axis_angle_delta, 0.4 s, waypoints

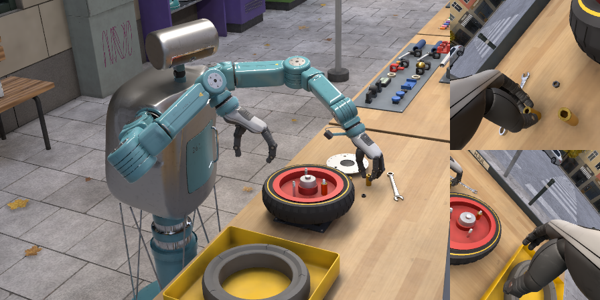R 447 -263 272, -1 0 -100, 100 0 -1, 75, tips 15 2 124, 21 92 125, 4 92 125. L 676 124 35, 1 0 -100, -94 34 -1, 11, tips 16 -31 124, 21 -57 125, 4 -57 126. Base. Camera 1018 -1639 1020, -39 81 -44, 92 39 -8

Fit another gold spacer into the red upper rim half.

right position: 0.0 0.0 0.0; gripper: 7.5; thumb: 0.0 0.0 0.0; index: 0.0 0.1 0.0; middle: 0.0 0.0 0.0
left position: 0.0 0.0 0.6; gripper: 0.0; thumb: 0.0 -0.7 -0.2; index: 0.0 0.3 -0.1; middle: 0.0 0.4 -0.1
base: 0.0 0.0 0.0
